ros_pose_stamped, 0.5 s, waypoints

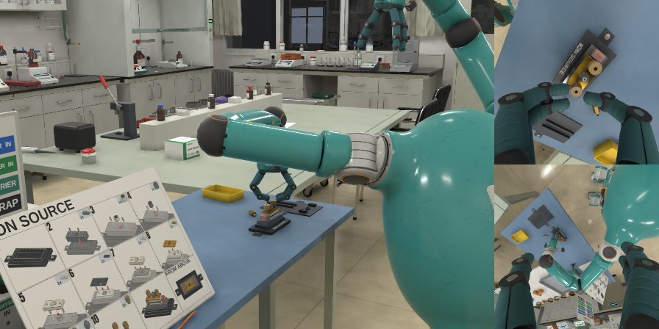R 283 64 507, -3 26 -97, -99 -14 -1, 126, tips 0 -75 146, 12 74 147, -12 74 147. L 414 307 70, 0 0 -100, 29 96 0, 18, tips 0 18 130, 12 -17 131, -12 -16 130. Base. Camera -1019 911 567, 91 -33 -24, -35 -94 -1
right_pose: {position: {x: 0.2832, y: 0.0636, z: 0.5072}, orientation: {x: -0.751, y: 0.648, z: 0.095, w: 0.089}}
right_gripper: {position: 0.1261}
right_thumb: {thumb_x: 0.0000, thumb_y: -0.0749, thumb_z: 0.1456}
right_index: {index_x: 0.0115, index_y: 0.0736, index_z: 0.1467}
right_middle: {middle_x: -0.0115, middle_y: 0.0737, middle_z: 0.1467}
left_pose: {position: {x: 0.4140, y: 0.3074, z: 0.0700}, orientation: {x: -0.146, y: -0.989, z: 0.000, w: 0.000}}
left_gripper: {position: 0.0178}
left_thumb: {thumb_x: 0.0000, thumb_y: 0.0180, thumb_z: 0.1299}
left_index: {index_x: 0.0115, index_y: -0.0174, index_z: 0.1307}
left_middle: {middle_x: -0.0115, middle_y: -0.0164, middle_z: 0.1301}
base: {forward: 0.0000, left: 0.0000, turn_left: 0.000}

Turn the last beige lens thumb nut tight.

right_pose: {position: {x: 0.2833, y: 0.0638, z: 0.5071}, orientation: {x: -0.751, y: 0.648, z: 0.095, w: 0.089}}
right_middle: {middle_x: -0.0115, middle_y: 0.0736, middle_z: 0.1468}
left_pose: {position: {x: 0.4138, y: 0.3100, z: 0.0688}, orientation: {x: 0.171, y: -0.985, z: 0.000, w: 0.000}}
left_thumb: {thumb_x: 0.0000, thumb_y: 0.0174, thumb_z: 0.1301}
left_index: {index_x: 0.0115, index_y: -0.0176, index_z: 0.1305}
left_middle: {middle_x: -0.0115, middle_y: -0.0166, middle_z: 0.1301}
